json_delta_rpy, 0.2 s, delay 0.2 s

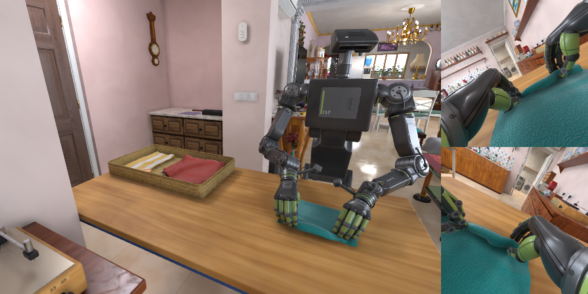R 613 -89 825, 33 24 -91, 94 -4 33, 18, tips 15 31 124, 20 65 125, 4 64 125, -12 59 122, -28 62 109. L 605 43 824, 61 -35 -71, -73 10 -67, 0, tips 16 -40 124, 22 -48 125, 4 -51 126, -12 -47 122, -27 -49 110. Base. Camera 1284 -21 1295, -85 -44 -31, -46 89 -1

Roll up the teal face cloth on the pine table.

{"right": {"position": {"x": -1.1, "y": -0.2, "z": 0.6}, "rotation": {"roll": -0.4, "pitch": -2.7, "yaw": 0.0}, "grip": 0.20, "thumb": {"thumb_x": -0.1, "thumb_y": -0.9, "thumb_z": 0.0}, "ring": {"ring_x": 0.0, "ring_y": 4.2, "ring_z": 0.0}, "little": {"little_x": 0.0, "little_y": 4.7, "little_z": 0.0}}, "left": {"grip": 0.01}}
